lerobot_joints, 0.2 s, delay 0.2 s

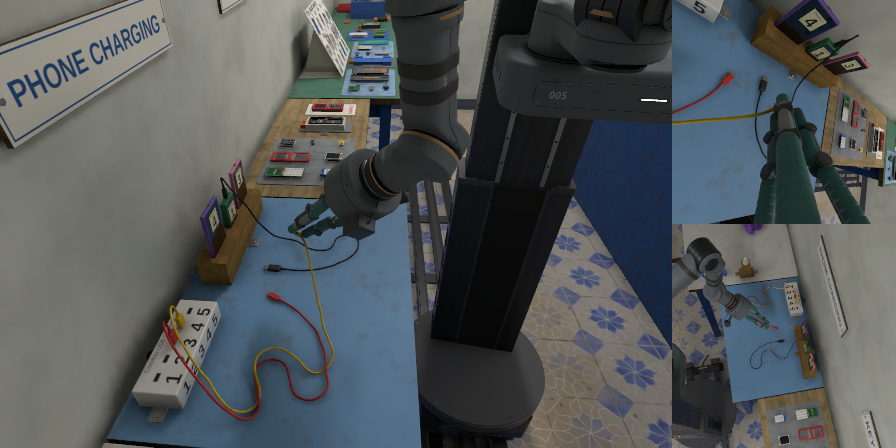R joints -5 58 64 125 66 -60 -72, 306 -406 151, -24 -68 -69, -10 -69 71, 16. Torso joints 918. Base. Camera 837 -206 588, -77 -20 -61, -23 97 -3
{"j1.pos": -4.6, "j2.pos": 58.4, "j3.pos": 63.6, "j4.pos": 125.2, "j5.pos": 65.8, "j6.pos": -60.1, "j7.pos": -72.3, "grip.pos": 12, "t1.pos": 917.9, "forward.pos": 0.0, "left.pos": 0.0, "turn_left.pos": 0.0}

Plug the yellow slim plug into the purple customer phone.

{"j1.pos": -3.4, "j2.pos": 71.4, "j3.pos": 51.5, "j4.pos": 129.1, "j5.pos": 42.3, "j6.pos": -49.6, "j7.pos": -42.5, "grip.pos": 7, "t1.pos": 918.0, "forward.pos": -0.2, "left.pos": 0.0, "turn_left.pos": 0.0}
